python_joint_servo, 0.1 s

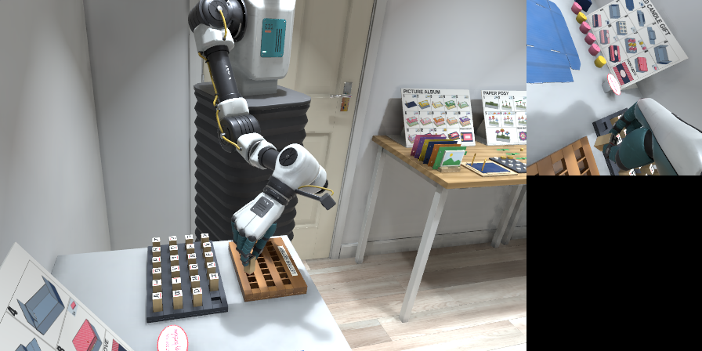R joints 26 -1 68 -42 -91 70, 496 -335 88, -15 -9 -98, 27 -96 5, 3, tips 16 34 124, 16 59 125, 7 45 62, -10 42 56, -22 42 51. Torso joints 460. Base. Camera 1031 -716 578, -73 55 -41, 57 82 7
arm.servo_j([0.447, -0.020, 1.185, -0.728, -1.582, 1.228])
arm.gripper.move(0.003)
arm.move_thumb(0.016, 0.034, 0.124)
arm.move_index(0.016, 0.059, 0.125)
arm.move_middle(0.007, 0.045, 0.062)
arm.move_ring(-0.010, 0.042, 0.056)
arm.move_little(-0.022, 0.042, 0.051)
torso.move(0.460)
base.move(0.000, 0.000, 0.000)

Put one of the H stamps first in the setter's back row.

arm.servo_j([0.588, -0.033, 0.959, -0.710, -1.746, 1.542])
arm.gripper.move(0.000)
arm.move_thumb(0.017, 0.044, 0.122)
arm.move_index(0.017, 0.050, 0.122)
arm.move_middle(0.006, 0.045, 0.062)
arm.move_ring(-0.011, 0.042, 0.056)
arm.move_little(-0.021, 0.041, 0.051)
